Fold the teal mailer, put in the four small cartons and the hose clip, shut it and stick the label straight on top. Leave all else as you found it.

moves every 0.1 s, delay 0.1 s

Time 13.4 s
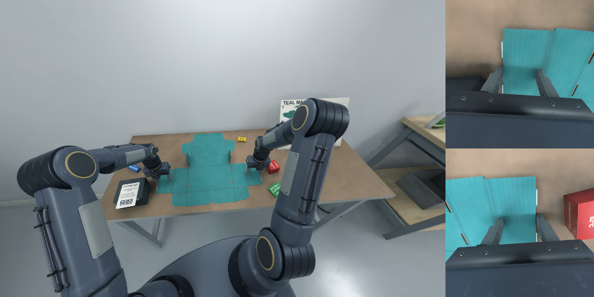C546 R542674368494600500599506510061e554552322 L422674356506600501599494510061e415565295 E480546

R494486498 L506486500
R491480498 L509480500
R487477498 L513476500
R482474498500499503500 L519474501500500497500
R476474497499499505500 L524475501500500495500
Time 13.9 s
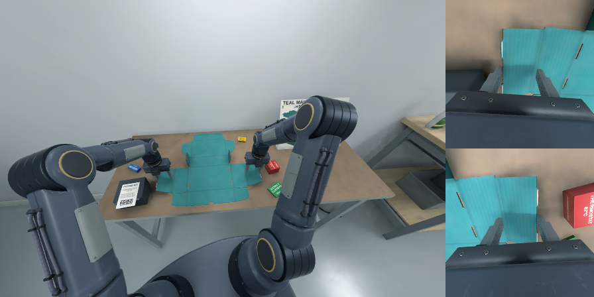C546 R539666367495600500599505509062e554549318 L424666356505600501599495510062e417562293 E480546

R469477497499500512500 L531478502501501488500
R464482496498500519500 L536482502502501481500
R467490496498500522500 L533490502503500478500
R469496496498500523500 L531496502503500477500
R472501496498500522500 L529501502502500477500
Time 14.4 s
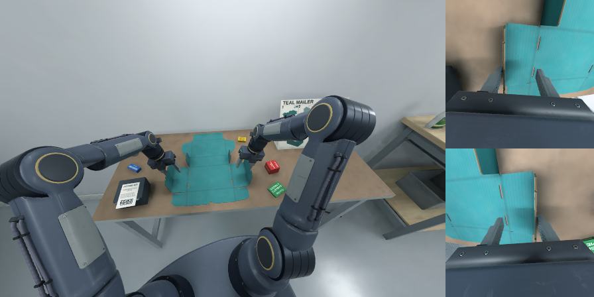C546 R523657366466594497594534509060e560548314 L440657358533594504594466509061e411561289 E480546

R474505496498500522500 L526505502502500477500
R477510497498500522500 L522510501502500478500e470529505
R481514497498500521500 L518514501502500479500
R486518497499500514500 L515518500501500486500
R489519497 L511520500
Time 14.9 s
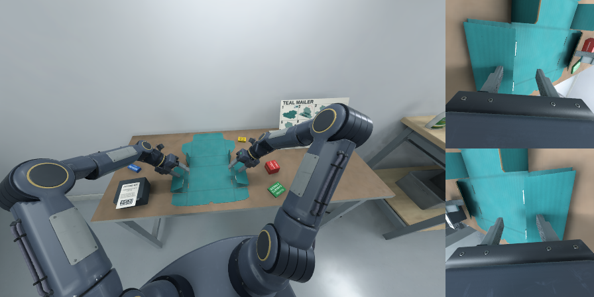C546 R513662365438578494578562508060e568555320 L450662359562578506578437508061e400572291 E480546

R493514498 L507514499
R498504499 L502504499
R501488499500500499500 L500488498500500501500
R503474499500500496480 L498474498500500504480
R506463499501500490500 L494462498500500511500
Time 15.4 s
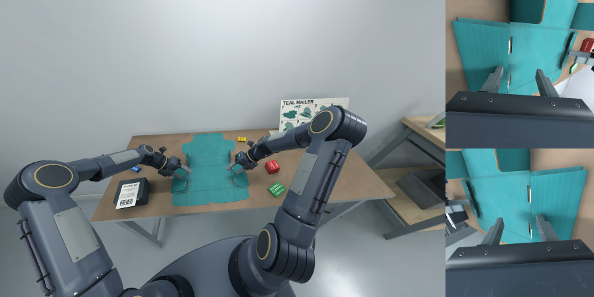C546 R512662365438578494578562508060e568556321 L452662359562578506578438508060e400573291 E480546

R508459496502500483500 L491460495499500517500
R510470482502500481510 L493470480498500519510
R511485466502500481512 L495485464498500519500
R512495456502500481500 L496494455498500519511
R513497457502500481500 L495498455498500518500
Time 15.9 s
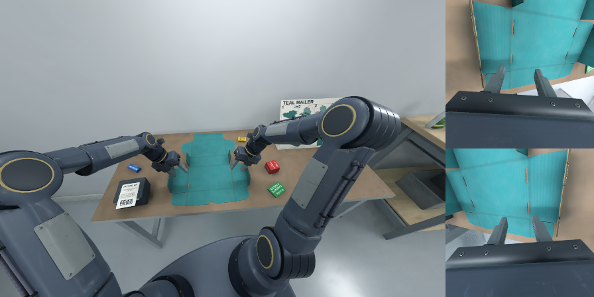C546 R517650354465594497593535509060e561542303 L449650348535594504593465509069e412553281 E480546

R515507460502500481500 L493507458498500519500
R517518466501500482500 L489519463498500518500
R517530477501500485500 L487530474498500515500
R516538486501500489500 L487537483499500511500
R511543492 L491542490499500506500
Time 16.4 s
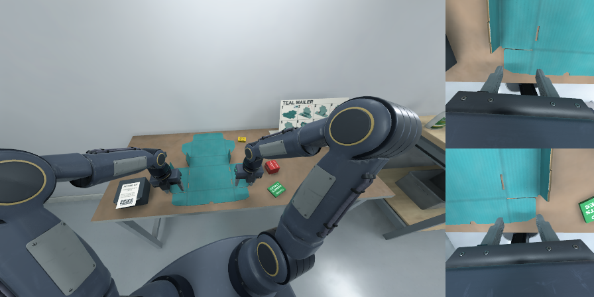C546 R525661340492600500599508510060e556540301 L444661332508600501599492510060e421547278 E480546

R505542495500500498500 L496542494
R501531497 L499531496
R499517498 L501518498
R500506498 L501506499
hold
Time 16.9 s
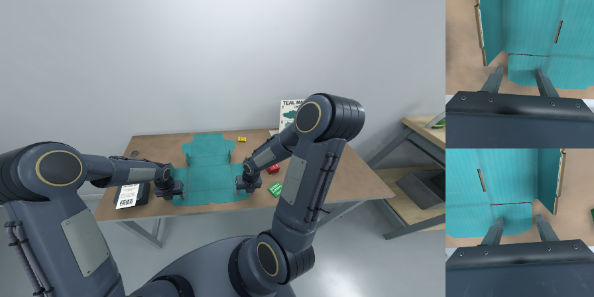C546 R526674338494600499599506510060e551545312 L443674330506600500599494510060e423552285 E480546

hold
R496501499 L503500500
R493501498 L506501501500501500500
R491501498 L507501501
R492501499 L506501501
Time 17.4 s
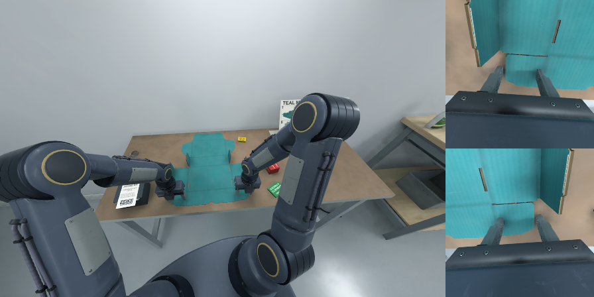C546 R525675338495600500599505510061e549545313 L444674331506600500599494510061e424553287 E480546

L505500500
R497499499 L504499500
R497496499 L503496500
R497493499 L504493499
R496488499 L504489499
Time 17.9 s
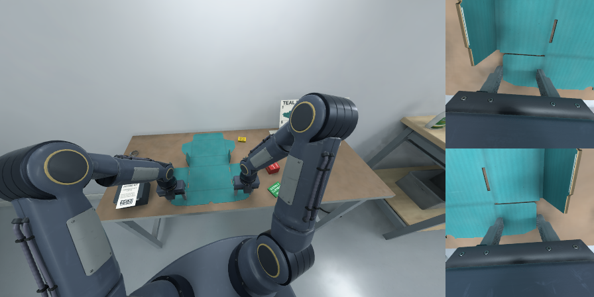C546 R524674338495600499599505510061e548545313 L445674331505600500599495510062e425553287 E480546

R495485499 L505485499501500499500
R492481499 L508481500
R489478499 L511478500
R483475498500500502500 L517476501500500498500
R478475498500500504491 L522475501501500495490
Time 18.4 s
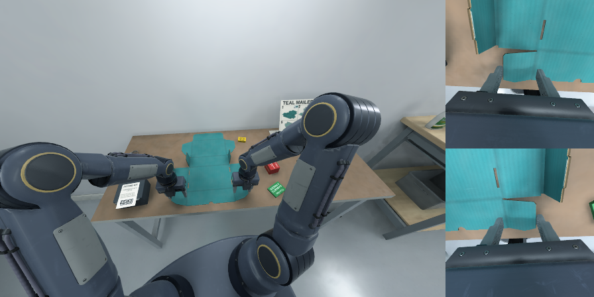C546 R521664338495600499599505509061e552540304 L448664331505600500599495510062e426548281 E480546

R474480497500500510500 L527480502501500490500
R471487497499499515483 L529487502502501485482
R470496496498499518500 L530496502502501482500
R469506496498499520483 L530505502502501481476
R474515497498500519500 L526515502501500481500
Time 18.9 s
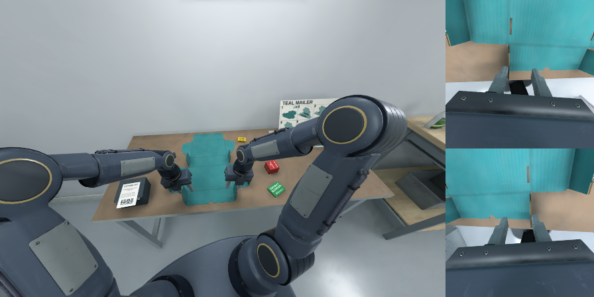C546 R509656338477597498597523510036e556539302 L460656333523597503597476509036e422547279 E480546

R478520497498500519493 L522520501501500481493
R482526498498500518500 L517526501501500482500
R483521499499500517500 L517520502502500483500
R488519497500500511500 L513519500502500489500
R491519497 L509519499
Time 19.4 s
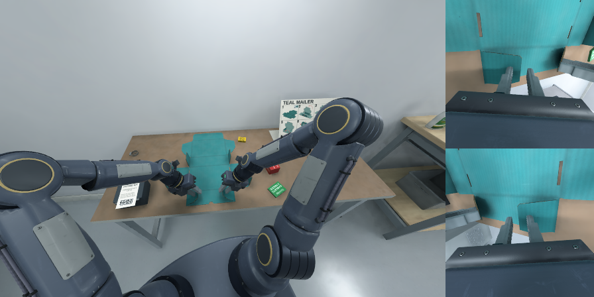C546 R498666335448585495585552508025e565551315 L471666333552585505585448508026e407560286 E480546

R494513498 L506513499
R498503499 L502504499
R500488500501500499503 L499488499500500501503
R501473499500500497514 L498473499500500503514
R499457499501500492500e486468457 L500456499499500508500
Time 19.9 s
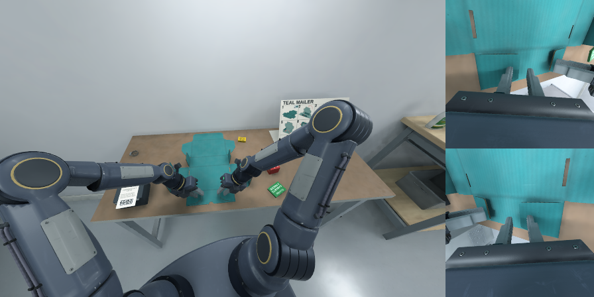C546 R497667335448586495585552509026e564552317 L472667333552585505585448508026e408562287 E480546

R499449501501500487504 L501450498501499513504
R511462513497499486500 L490463498510497516500
R524479528492498487500 L475481497520495517500
R528493539489498488500 L466494497526494517500
R524496542489498489500 L466496496527494517500
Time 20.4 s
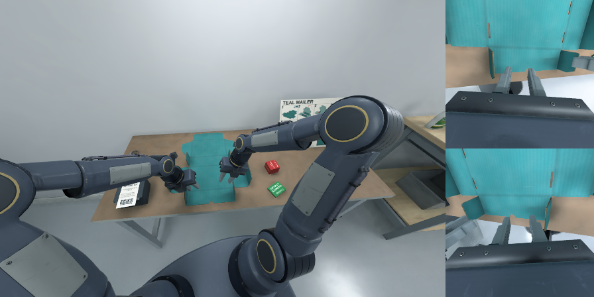C546 R503649343467594489594534508030e559541303 L465650333529593523595469506030e420544271 E480546

R515498534492498491500 L477499495522495513500
R508499525494499493500 L488504494516496509500
R502500520496499495500 L494508494512497507500
R501501520496499495500 L495507494512498507500
R501501523495498494500 L494509496514497509500
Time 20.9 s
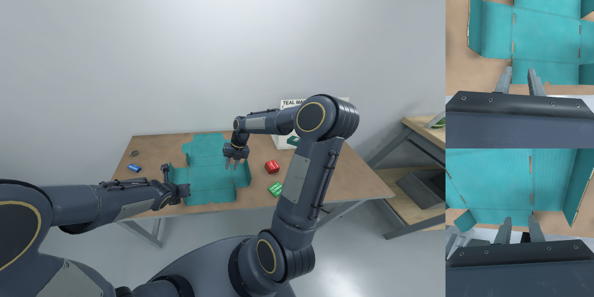C546 R508649360481595475597521507030e552548318 L457652330509583555599486505030e448535259 E480546

R501501528494498493500 L495514501517496511500e601526512
R501501532493498492500 L495517505519495512500e600542520
R501502539492498491500 L495521507516496510500e573545528
R501503543491498490500 L496525506e537537532
R499508544491498490500 L497521504
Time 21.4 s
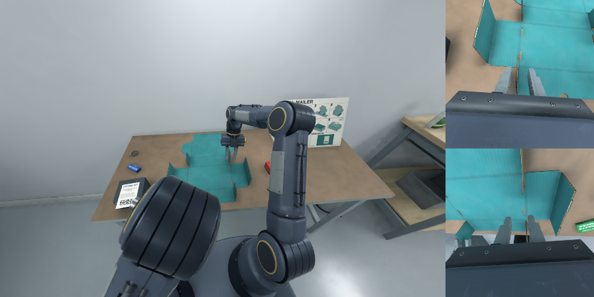C546 R509649375494593463599510508030e543559331 L454660332493567574600500510030e484549266 E480546

R498517542493498491500 L499511501
R499529531496499494500
R500540518
R500534508
R500516502 L499499499
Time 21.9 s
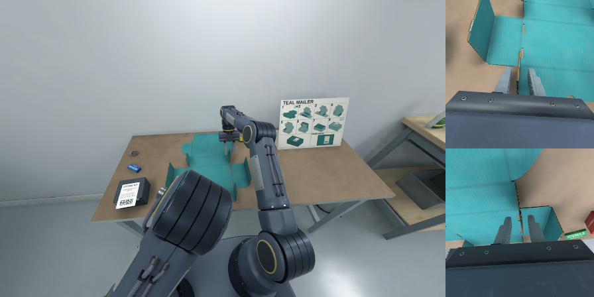C546 R509664392505589454600499510030e530587347 L454664333493567574600500510030e489555271 E480546

hold
hold
R497500499500500500484 L501500499500500500484
R495500499500500501470 L502500499501500500470
R496500499
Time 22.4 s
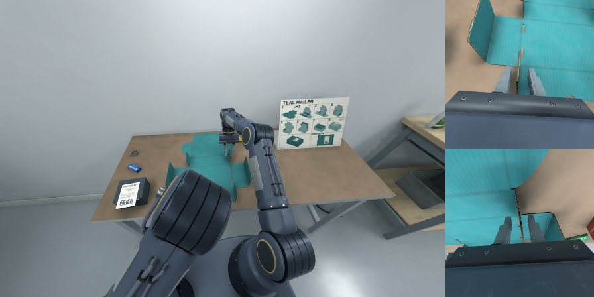C546 R508665392504589455600500510030e529588348 L455664333493567574600500510030e489555271 E480546

hold
hold
hold
hold
R499499498501500500500 L499499500499500500500
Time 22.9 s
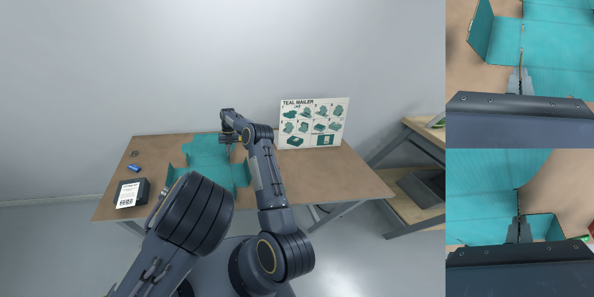C546 R508665392504589455600500510002e529588348 L455664333493567574600500510003e489555272 E480546

R499498497505500500500 L499499501494500499500
R499497495510500501500 L500498503488500499500
R499497494515500501500 L500498505484500498500
R500497492517500502500 L500498506482500498500
R500497491518500502500 L499498507481500498500
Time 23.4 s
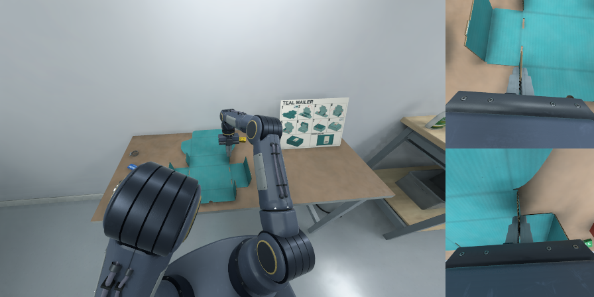C546 R508664391503595470600499510002e532578344 L455664335494579561600500510003e478548271 E480546

R500497491518500502500 L499498508481500498500
R500497490519500502500 L498498509481500497500
R500498489519500502500 L498499510481500497500
R500498489519499502500 L498500510482499498500
R500499489519499502500 L499500509482499498500
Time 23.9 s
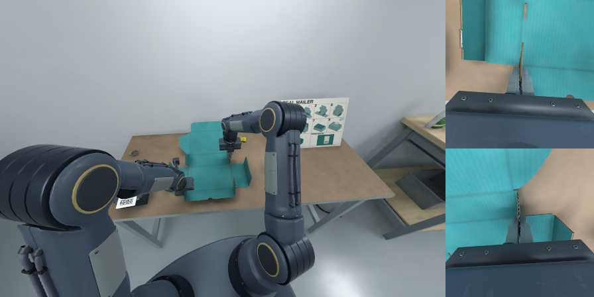C546 R509662387500600508600499509002e538555328 L454662339497596527600501509002e446543277 E480546

R501500489518499502500 L500501509482499498500
R501501489518499502500 L500502509481499497500
R501502489517499502500 L500503509481499498500
R500503488517499502500 L500503508482499498500
R500505488516499501500 L501504508482499498500
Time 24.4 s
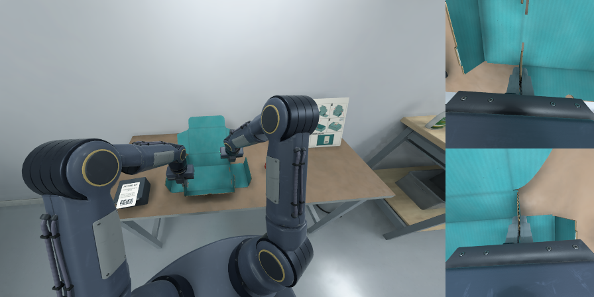C546 R509662383496592539600500509002e534547318 L453662343500600496600501509002e440550287 E480546

R499507487515500501500 L500505507485499498500
R499508487514500501500 L500509509491499499500
R499508488515500501500e411535475 L500513512
R500510489509499500500e443532486 L500517514
R500514489e472521497 L500520514
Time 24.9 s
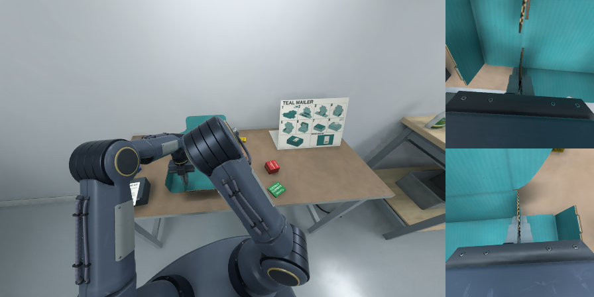C546 R509663379494575566600500509002e494553303 L453664348502597476600500509003e440561299 E480546

R500517488 L501522512
R500520488 L501523510
R500520490 L501519505
R499518493 L501514501502500500500
R499515496
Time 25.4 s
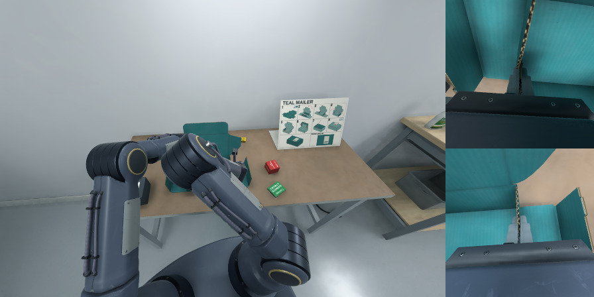C546 R510667374494573568600500509002e482561300 L453669353502597476600500510003e440568304 E480546

hold
hold
hold
L502506497501500500511
L502504497
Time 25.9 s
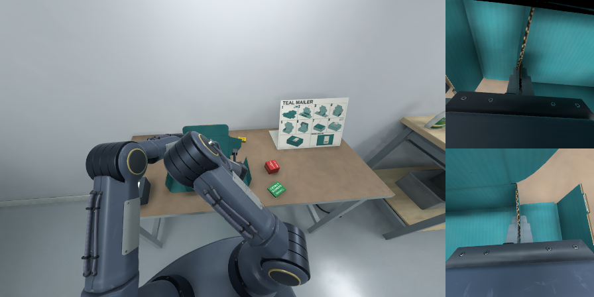C546 R510668374494575566600500509002e483561301 L453669353502597477600500509002e440567304 E480546

L502503497
L502500497
L501483500504500500500
L500466502507500499500
L500456502508500498500
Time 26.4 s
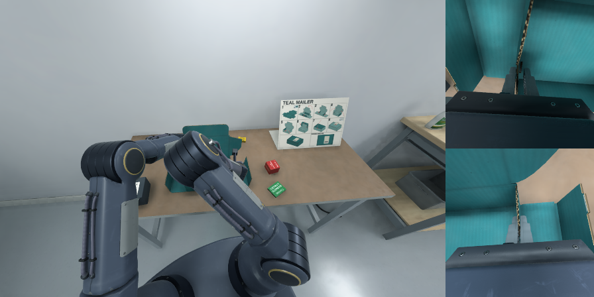C546 R510668374494575566600500509002e484561301 L453663353503598482600499509013e440562300 E480546

L497458502508500498540
L487469506508500498540
L476482510508500498540
L469490513508500498540
L470492513508501499540
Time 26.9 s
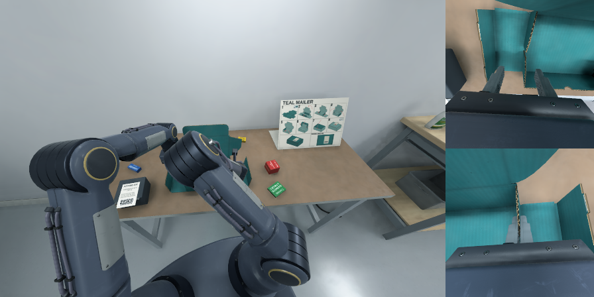C546 R510668374494575566600500509002e484561301 L446650356506600494599495509063e435555292 E480546

L481499508506501499540
L493509503
L501520500
L503528500
L505536500
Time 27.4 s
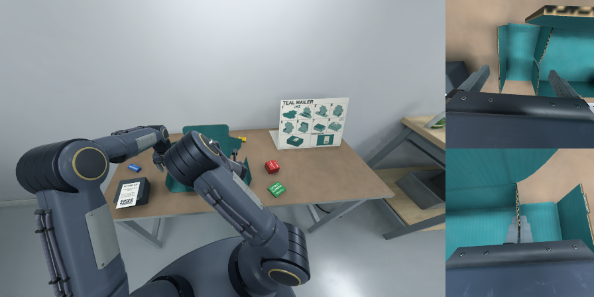C546 R510668374494575566600500509002e484561301 L440656359507600501599493507110e430556292 E480546

L506540500
L507536499
L506529499
L505520500
L504512500
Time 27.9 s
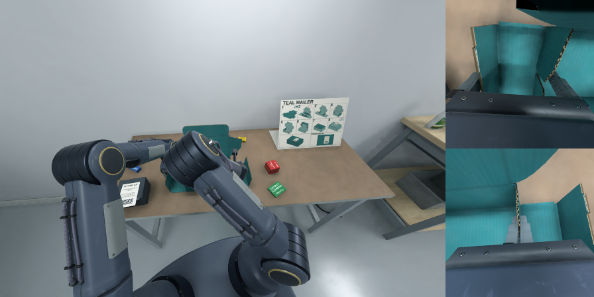C546 R510668374494575566600500509002e484561301 L442672359507600501599493507110e431563299 E480546

L507506501
L510502500
L512501500
L510501500
L508500500
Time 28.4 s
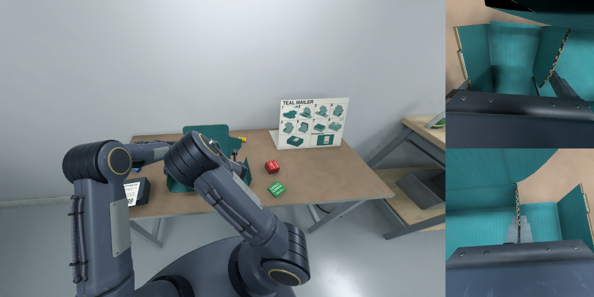C546 R510668374494575566600500509002e484561301 L445674360506600501600494508110e434564300 E480546

R499510499499499500500 L508498500
L508496500
L508492500
L509488500
L510484500500500498500
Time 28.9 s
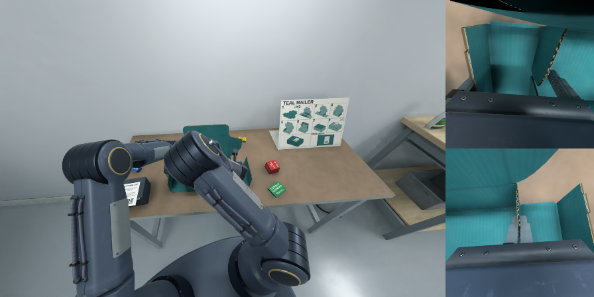C546 R511668374494575566600500509002e484561301 L446672360505600501600495508110e435563300 E480546

L513481500500500496500
L515478500500500493500
L517473500501500484500
L517470500502501474500
L516468500503501466500
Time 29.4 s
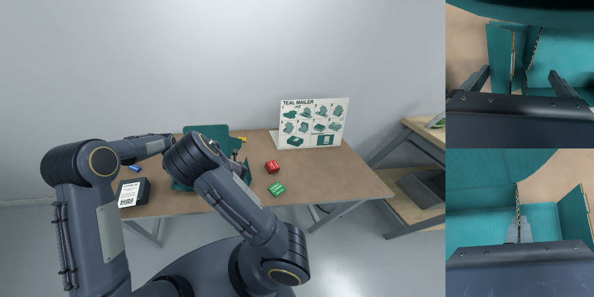C546 R510668374494575566600500509002e484561301 L450659360524597502597476508110e426559294 E480546

L514471500503500465500
L514477501502500467500
L515484501502500471490
L516493501502500475500
L515500501502500480476
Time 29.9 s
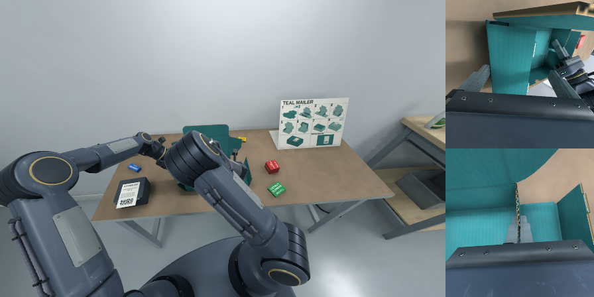C546 R510668374494575566600500509002e484561301 L456649360569572506572430506110e405567291 E480546

L507504500501500488500
L501506500500500495467
L497507499
L497507499500500500481
L496508499
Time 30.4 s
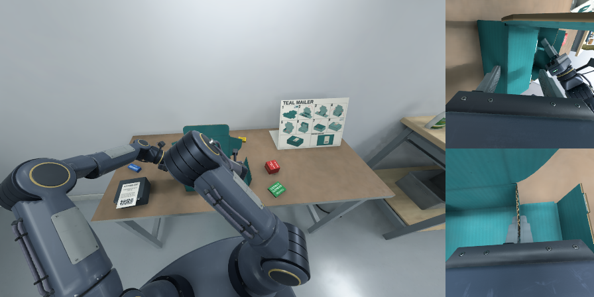C546 R510668374494575566600500509002e484560301 L457652361576564506564423505065e401572292 E480546

L498507499500500502500
L501509499499501513500
L505510499498501526500
L508510500497500534500
L506511500497499535496
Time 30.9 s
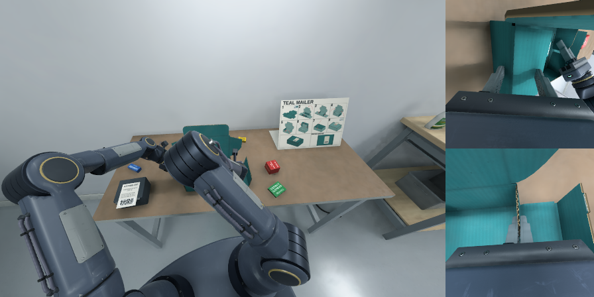C546 R510668374494575566600500509002e484561301 L457657360559580504580441506057e407568293 E480546

L503512500498500534500
L501514500499500532494
L499517502503499530500
L499520503508498526500
L498519503513499516495
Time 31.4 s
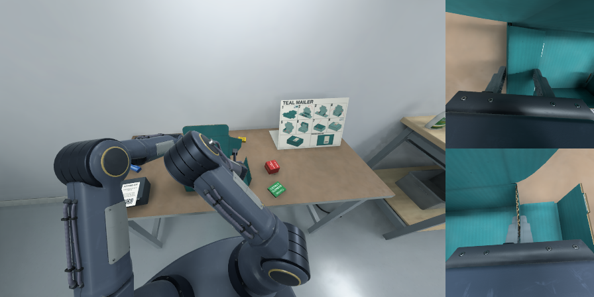C546 R510668374494575566600500509002e484560301 L457664361508600505599492508051e437559297 E480546

L497517504516499507489
L497515504517500502500
L498513505517500501491
L497507504514500501500
L498503504511500500486
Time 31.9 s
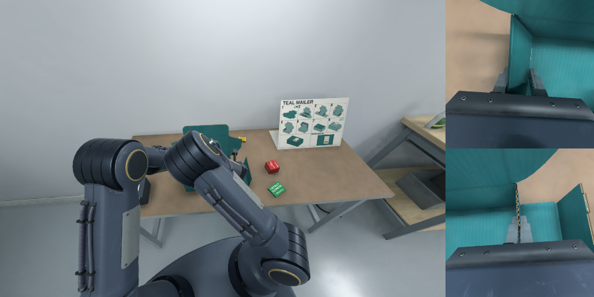C546 R510668374494575566600500509002e484561301 L455671363497594533600501508034e450556294 E480546

L495501504509500500500
L495498505509500500490
L494497504508500501490
L493496504506500500490
L494497503505500500490
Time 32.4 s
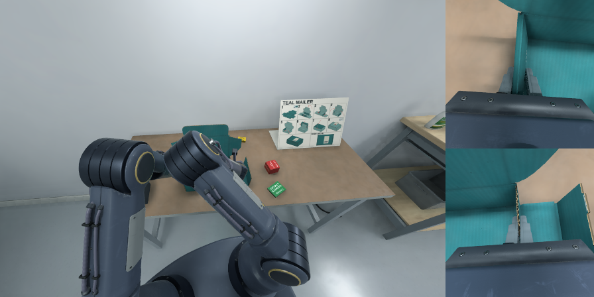C546 R510668374494575566600500509002e484560301 L453672363496590543600500508018e452555293 E480546

L496497503504500500491
L497498503503501500492
L498498503503501500493
L498498503503500500494
L499498503502500500495
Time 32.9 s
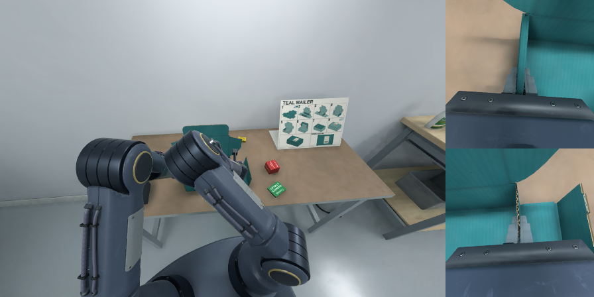C546 R510668374494575566600500509002e484560301 L452672363496590544600500508010e452555293 E480546

L499498503502500500495
L499498502502500500495
hold
L500498502502500500506
L500500502
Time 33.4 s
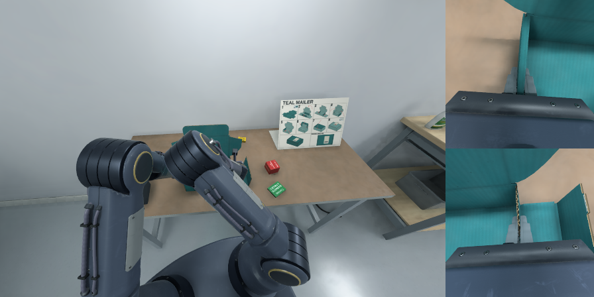C546 R510668374494575566600500509002e484560301 L452672363496590544600500508009e452555292 E480546

L500503502
L500505502
L500508502
L500511502502500500500
L500514502
